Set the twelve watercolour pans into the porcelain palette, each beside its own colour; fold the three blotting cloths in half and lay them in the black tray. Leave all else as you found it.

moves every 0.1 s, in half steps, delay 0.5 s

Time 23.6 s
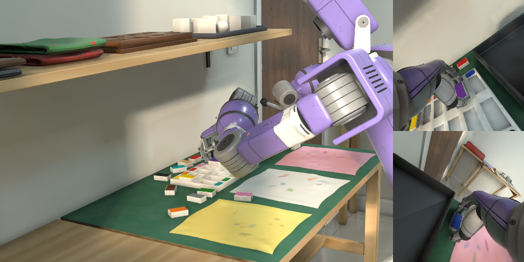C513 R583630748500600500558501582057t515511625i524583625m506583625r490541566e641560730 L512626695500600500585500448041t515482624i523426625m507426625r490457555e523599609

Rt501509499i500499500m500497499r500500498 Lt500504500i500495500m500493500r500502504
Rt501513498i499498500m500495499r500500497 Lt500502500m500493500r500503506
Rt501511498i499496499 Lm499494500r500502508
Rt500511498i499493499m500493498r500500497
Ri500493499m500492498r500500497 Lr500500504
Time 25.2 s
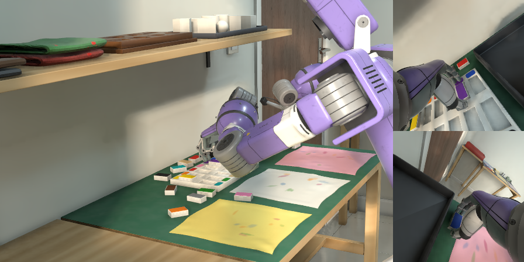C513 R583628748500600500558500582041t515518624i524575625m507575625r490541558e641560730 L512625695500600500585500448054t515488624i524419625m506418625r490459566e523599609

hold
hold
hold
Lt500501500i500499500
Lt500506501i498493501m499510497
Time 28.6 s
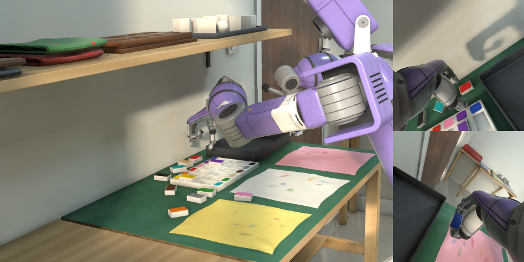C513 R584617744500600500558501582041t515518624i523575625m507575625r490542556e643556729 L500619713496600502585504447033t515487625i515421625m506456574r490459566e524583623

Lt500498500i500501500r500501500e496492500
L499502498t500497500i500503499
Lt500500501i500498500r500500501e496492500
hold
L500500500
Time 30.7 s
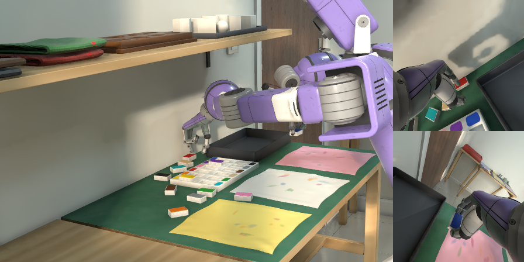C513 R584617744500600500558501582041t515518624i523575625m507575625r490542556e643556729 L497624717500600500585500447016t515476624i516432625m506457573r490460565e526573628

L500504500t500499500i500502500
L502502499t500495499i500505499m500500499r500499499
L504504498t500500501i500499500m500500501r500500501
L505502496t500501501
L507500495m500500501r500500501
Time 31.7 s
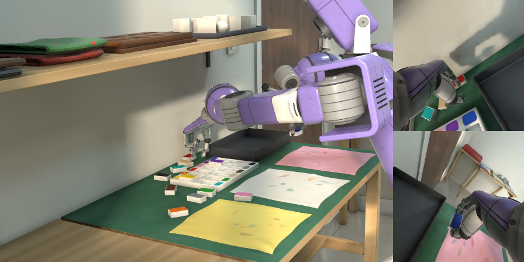C513 R584617744500600500558501582041t515518624i523575625m507575625r490542556e643556729 L498627717500600500585500447013t515473625i516434625m506457575r490460566e527574628

L510500494
L508500494
L507500495
hold
L504500498
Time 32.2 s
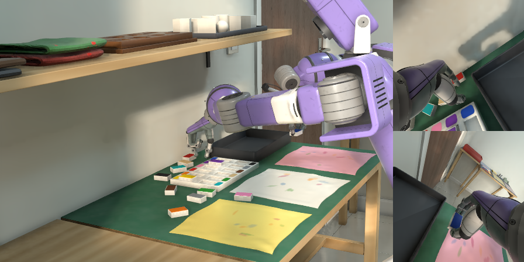C513 R584617744500600500558501582041t515518624i523575625m507575625r490542556e643556729 L501627715500600501585500447014t515473625i516433625m506457574r490460566e525575626

L502498499
L500494500
L500492500
L500494500
L500496500
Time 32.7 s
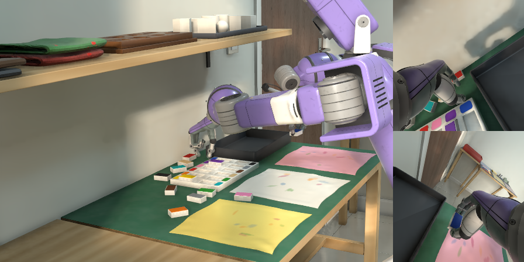C513 R584617744500600500558501582041t515518624i523575625m507575625r490542556e643556729 L502627714500600501585500447014t515473625i516433625m506457574r490460566e524576625

hold
hold
hold
L498490496t500503500i499497500
L496482491e486484488
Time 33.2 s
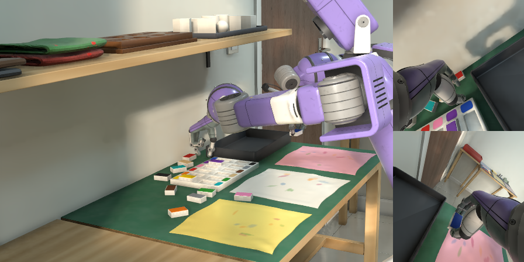C513 R584617744500600500558501582041t515518624i523575625m507575625r490542556e643556729 L503626714500600500585500447014t515473625i516433625m506457574r490460566e524575625

L489480483500504500500t500506500i500494500e477480481
L482486477501508502500t500502500i500498500
L477492475501512502500t500507500i500494500
L475496476501514502500t500502500i500498500
L472500475502516504500t500507500i500493500
L472500475503516503500t500501500i500499500
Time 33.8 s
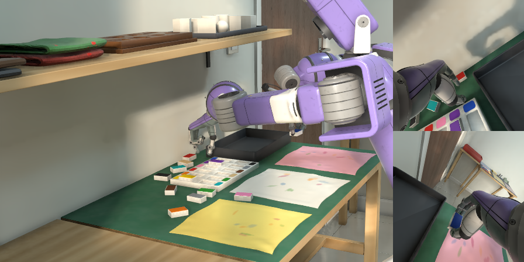C513 R584617744500600500558501582041t515518624i523575625m507575625r490542556e643556729 L502624713500600501585501447017t515476625i515431625m506457574r490460566e522574624

L471498473503516503500t500507500i500494500
L475498476503514501500t500502500i500499500
L479500481501512502500t500507500i500493500
Ri501495500m499493499r500501499 L486500486501508502500t500508500i500492500
L492502492
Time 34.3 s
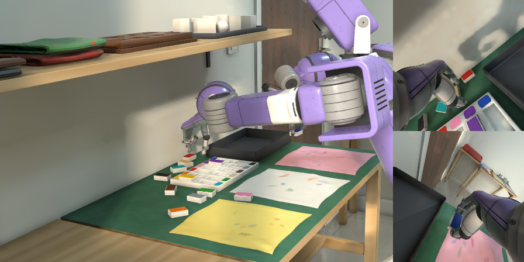C513 R584617744500600500558501582041t515518624i523575625m507575625r490542556e643556729 L496622707497600502578503437027t515482625i515424625m506457574r490460566e515573615

L497504497
L500504500
hold
L500502500
hold
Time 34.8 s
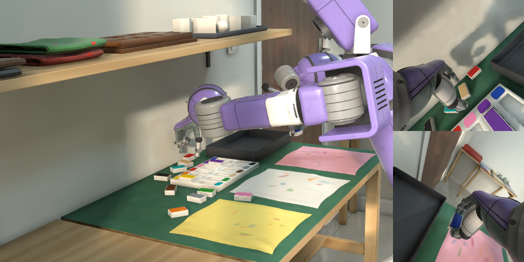C513 R584617744500600500558501582042t515518624i524575625m506575625r490543556e643556729 L490622702496600504571506430040t515491625i515415625m506457574r490460566e510574607

hold
hold
L497506503
L496514506
L496520506500502500500
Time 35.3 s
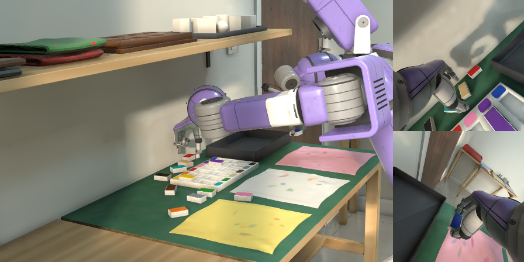C513 R584617744500600500558501582041t515518624i525575626m506575625r490543556e643556729 L490622702496600504571506430044t515494625i515413625m506457574r490460566e510574606

L495524504
L496522502e503504503
L498520501
L500514500
L500512500
hold
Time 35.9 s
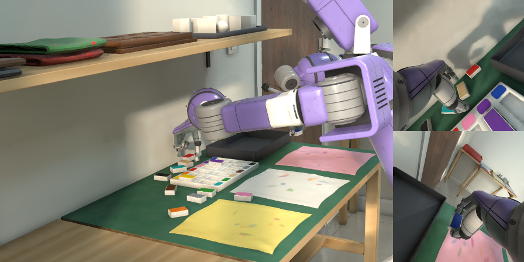C513 R584617744500600500558501582041t515518624i525575626m506575625r490543556e643556729 L489625703496600504570506429044t515494625i515413625m506457574r490460566e511575607

hold
hold
Li500501500
L500500500499500498500t500495500i500506500m500500499r500500499
L500500500497500497500t500499500i500503500m500499500r500501500
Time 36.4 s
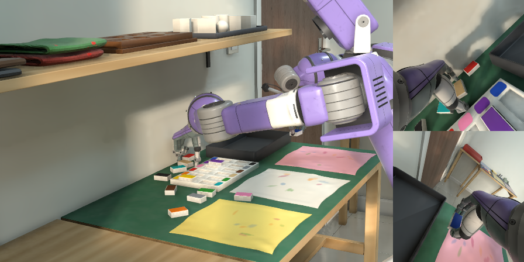C513 R584617744500600500558501582041t515518624i525575626m506575625r490543556e643555729 L489630703496600504570506429044t515494625i515413625m506457574r490460566e512577608

L501500502496500495500t500497500i500505500
L501500502496500495500t500497500i500504500m500500501
Ri499495499m500493498 L500500500497500497500t500497500
Lt500497500i500503500r500499500
L500500500499500498500t500497500
L500500500t500501500
Lt500496500i500505500m500500498r500500499
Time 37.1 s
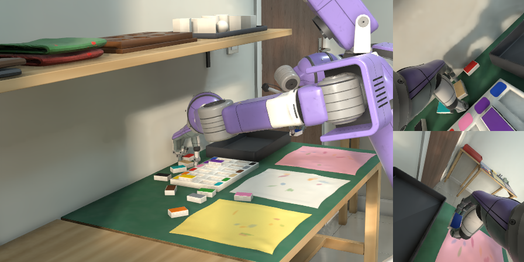C513 R584617744500600500558501582041t515518624i525575626m506575625r490543556e643555729 L489630703498600502570503429039t515491625i515418625m506456574r490460566e512576609

Lt501492499i501510499m500500497r500500497
Lt501488499i501512499m500500497
Lt501489498i501511498m500500497r500500497
Lt501489498i501511498m500500497r500500497
Lt501489498i501512498m500500497
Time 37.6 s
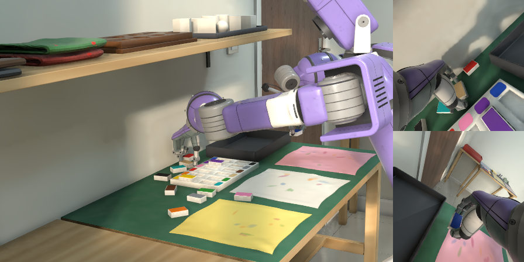C513 R584617744500600500558501582041t515518624i524575625m506575625r490543556e643555729 L489630703500600501570501429034t515488625i515421625m506456575r490460566e513576610

Lt500489499m500500497r500500497
Lm500500497r500499497
Li501511498m500500497
Lm500500497r500499497
hold
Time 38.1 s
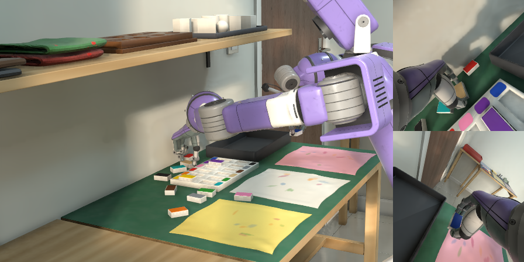C513 R584617744500600500558501582041t515518624i524575625m506575625r490543556e643555729 L489630703500600501570501429026t515483624i515427625m506456570r490459562e513576609

L500490500t501488498m500499497r500499498
L500470500
L506456489500498500500
L522456469500494500500
L536462451500490500500e473480457
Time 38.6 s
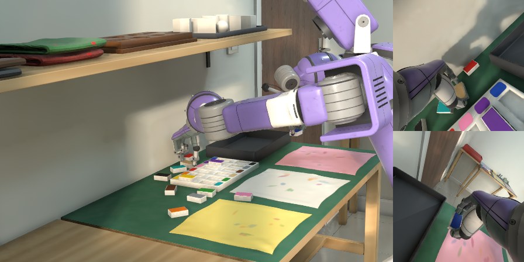C513 R584617744500600500558501582041t515518624i524575625m506575625r490543556e643555729 L489630703500600501570501429027t515483624i515427625m506456565r490458558e513576609

L548472437498486501500
L552484431498486501500
L556490427499486498500
L554498428499486498500
L553504430497484499500e490506461
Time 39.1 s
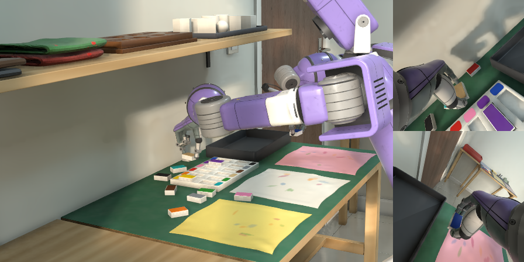C513 R584617744500600500558501582041t515518624i524575625m506575625r490543556e643555729 L492621699499600501572501431027t515483624i515427625m506455563r490458556e510573606

L554512428497484499500e492506464
L554514428497486499500e494510466
L545520442499488498500e498516475
L525526470
L510530487
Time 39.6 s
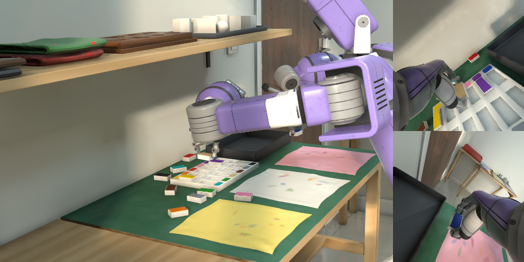C513 R584617744500600500558501582041t515518624i524575625m506575625r490543556e643556729 L505618681499600501580502441027t515483624i515427625m506455563r490458556e505573593

L503518497497500499500
L502508499
hold
L500502500
hold
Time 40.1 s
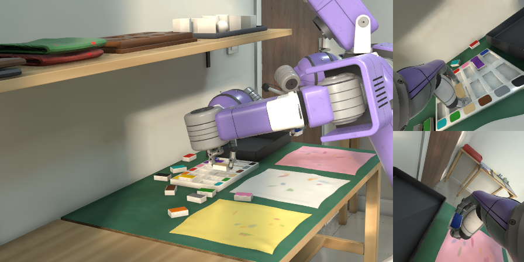C513 R584617744500600500558501582041t515518624i524575625m506575625r490543556e643556729 L515623668499600501586501449027t515483624i515427625m506455563r490458556e504576586

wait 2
L498502501
L497504499500498500500
L499506498
Rt501511499i499494499 L500506500
L500506500
L500506500
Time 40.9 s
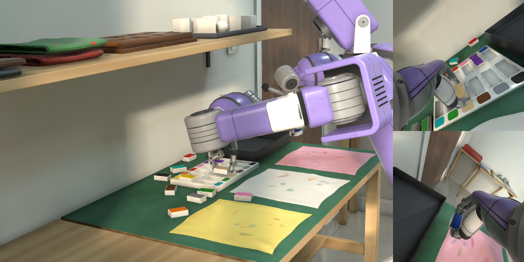C513 R584617744500600500558501582041t515518624i524575625m506575625r490543556e643556729 L515625667500600500586501448027t515483624i515427625m506455563r490458556e504577586

hold
hold
hold
Lt500494499i500506499
Lt500499500i500501500
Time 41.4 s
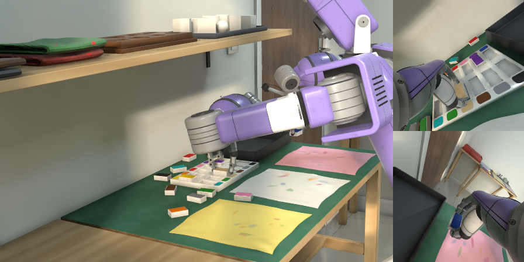C513 R584617744500600500558501582042t515518624i524575625m506574625r490543556e643556729 L515626667499600500586501449027t515483624i515427625m506455563r490458556e504578586

Lt500501500i500499500
Lt500501500i500498500
Lt500502500i500498500
Lt500503500i500497500
Lt500504500i500496500
Lt500502500i500496500m500501504r500501504
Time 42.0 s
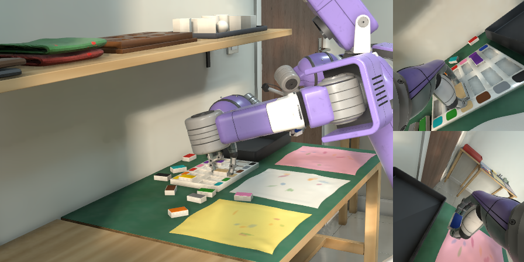C513 R584617744500600500558501582042t515518625i524575625m506574625r490543556e643556729 L515627667500600500586501449028t515484624i515426625m506455563r490458556e504578585

Li500497500m500502507r500502506
Lt500499500i500498500m500502508r500502507
Lm500500506r500501505
Lm500499505r500500504
hold
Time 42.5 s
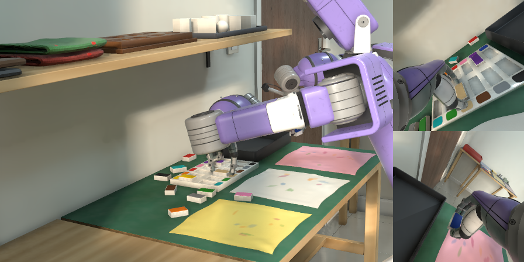C513 R584617744500600500558501582042t515518625i524575625m506574625r490543556e643556729 L515626667499600500586501449034t515488624i515422625m506455563r490458556e504578585

hold
L500480500
L499462503500502500500
L495462513500512504500
L492474523497524508500t500501500i500499500
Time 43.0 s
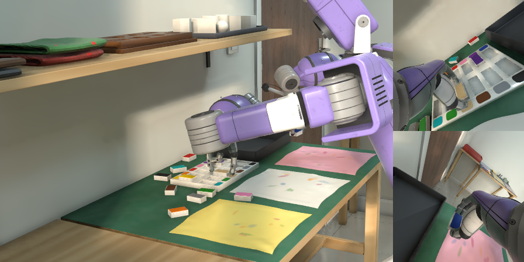C513 R584617744500600500558501582042t515518625i524575625m506574625r490543556e643556729 L515626667499600500586501449034t515487624i515420625m506457573r490460565e504578585

L490486532496532510500e497478508
L489494535498534512500e497478508
L487496536498536512500i500499500e498486505
L487498536498536512500t500501500i500499500e500492504
L487496536498536512500
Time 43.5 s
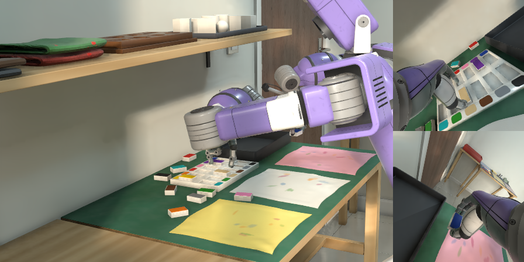C513 R584617744500600500558501582042t515518625i524575625m506574625r490543556e643556729 L515620669498600500583502445034t515487624i515420625m506456574r490459566e504576586

L489498535498536512500i500499500
L489498535498536512500
L487498536498534512500t500501500i500499500
L487496536498536512500
L486496534498536512500t500501500i500499500
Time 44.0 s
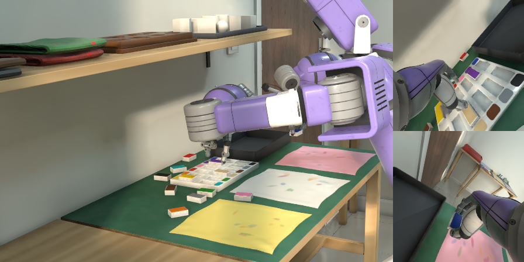C513 R584616744500600500558501582042t515518625i524575625m506574625r490543556e643556729 L511619678487599500562507422036t515488624i515418625m506456574r490459566e503571588

L488498533498534512500
L488500533496534512500t500501500i500499500e502484516
L489498535496536512500
L486496534498536510500t500501500i500499500
L488498533498536510500
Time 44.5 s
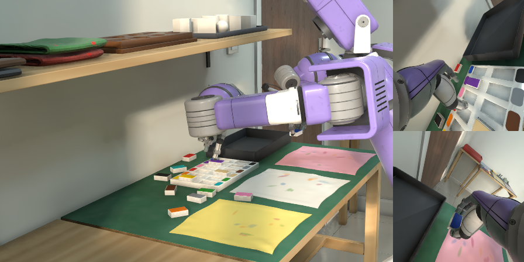C513 R584617744500600500558501582042t515518625i524575625m506574625r490543556e643556729 L507618687478597503533510406037t515489624i515417625m506456574r490459566e504569590

L486498534498536512500t500501500i500499500
Rt500512498i499495499 L486498534498534512500
L484500535498536512500t500502500i500498500
L481502538496536512500i500499500
L476508547496536512500t500502500i500498500
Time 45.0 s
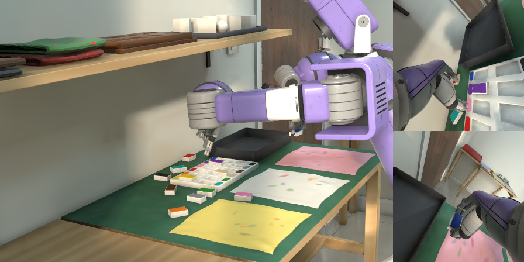C513 R584617744500600500558501582042t515518625i524575625m506574625r490543556e643555729 L504617696470595508501509400039t515490624i515416625m506456574r490459566e504566595

L467516555498534512500
L460524560498534512500i500498500
L465522551498528510500t500501500
L478516535499520507500
L486510519
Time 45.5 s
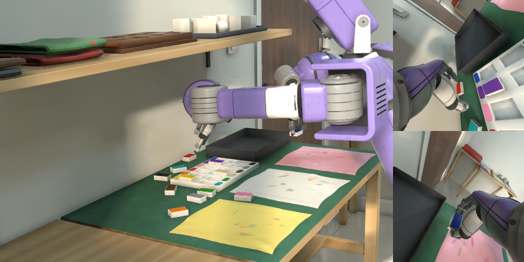C513 R584617744500600500558500582042t515518625i523575625m506574625r490543556e643555729 L499617706464592516469505405042t515492624i515414625m506456574r490459566e507564601

L493506505502504504500
L498504501
L500504500
hold
hold
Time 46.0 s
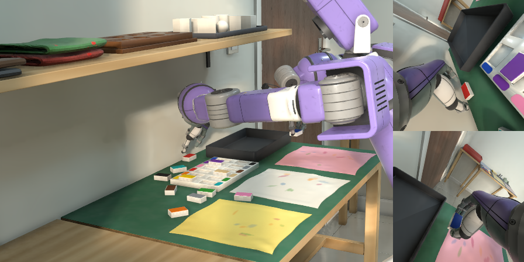C513 R584617744500600500558500582042t515518625i523575625m506574625r490543556e643555729 L492622719462590524447500415044t515493624i515413625m506456574r490459566e517570618

hold
L496508502
L495516504
L495522504
L494522502500498500500
L496520502
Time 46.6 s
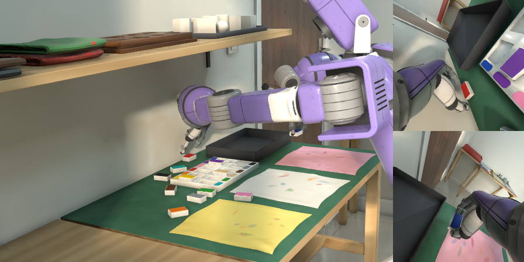C513 R584617744500600500558501582042t515518625i523575625m506574625r490543556e643555729 L491623719461589524447500415044t515493624i515413625m506456574r490459566e518571619

L501518502
L500512500
L497508499
L498504501
hold
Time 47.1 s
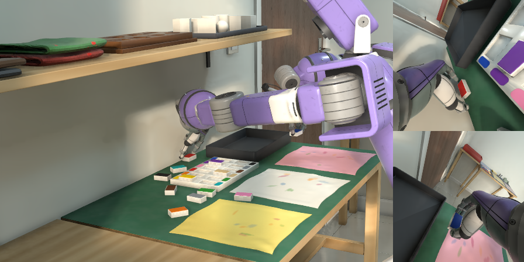C513 R584617744500600500558501582042t515518625i523575625m506574625r490543556e643555729 L490627720461589524447500415044t515493624i515413625m506456574r490459566e520574621

hold
hold
Lt500498500i500503500
Lt500497500i500504500
Lt500492500i501509500m500500498r500500498
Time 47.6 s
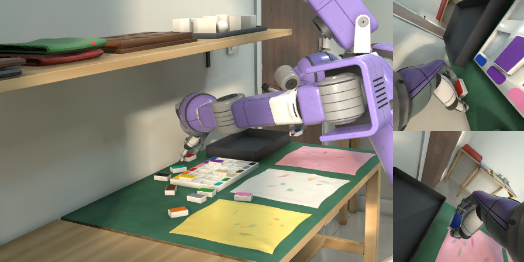C513 R584617744500600500558501582042t515518625i523575625m506574625r490543556e643555729 L490630720461589524447500415044t515493624i515413625m506456574r490459566e521575622

Lt500499500i500501500m499500500r500500501
Lt500496500i500505500m500500499r500501500
Lt500491499i500509499m500500497r500500498
Lt500497500i500503500m500500501r500500501
Lt500499500i500502500r500500501
Lt500501500i500501500
Lt500495500i500506500m500500499r500500499
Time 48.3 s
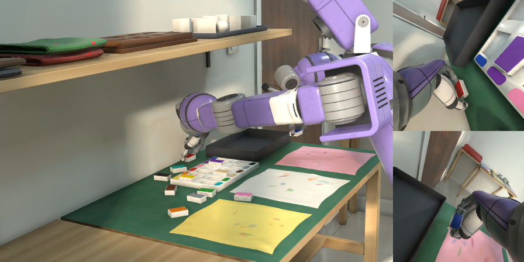C513 R584617744500600500558501582042t515518625i523575625m506574625r490543556e643555729 L490630720461589524447500415036t515489624i515418625m506456573r490460565e521575622

Lt501490499i501510499m500500497r500500497
Lt500500501i500499500m500500501r500500501
Lt500497500i500503500m500500501r500500501
Lt501492499i501507499m500500499r500499499
Lt501488498i501512498m500500497r500500497
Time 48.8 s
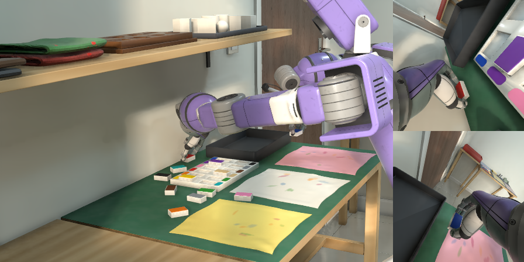C513 R584617744500600500558501582042t515518625i523575625m506574625r490543556e643555729 L490630720461589524447500415030t515485624i515424625m506456574r490460566e521575622

Li501511498m500500497r500500497
Lt500488498i501512498m500500497r500500497
Lm500500497r500500497
Lm500500497
L501496497m500500497r500499497
L502480495
L502460490m500500497r500499497e475474480
